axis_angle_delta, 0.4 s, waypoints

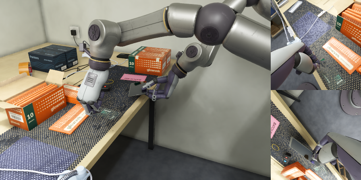R 631 90 55, 89 39 -22, -20 -10 -97, 0, tips 17 44 137, 23 57 138, 6 56 136, -11 28 71. L 686 338 85, 9 -41 -91, -3 -91 41, 0, tips 16 -46 136, 23 -57 137, 5 -56 137, -11 -28 71. Camera 255 823 469, 45 -77 -45, -87 -50 0

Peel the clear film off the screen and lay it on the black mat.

right position: -0.1 -4.7 0.1; rotation: -0.16 0.52 0.84 7.9; thumb: 0.9 3.8 -2.0; index: -0.2 -2.3 -1.1; middle: 0.0 -1.3 -0.8; ring: 0.0 0.0 0.0
left position: 0.0 3.6 -4.2; rotation: -1.00 -0.06 -0.08 4.4; thumb: 0.1 -3.2 -1.7; index: -0.2 2.3 -1.2; middle: 0.0 1.3 -0.7; ring: 0.0 0.0 0.0
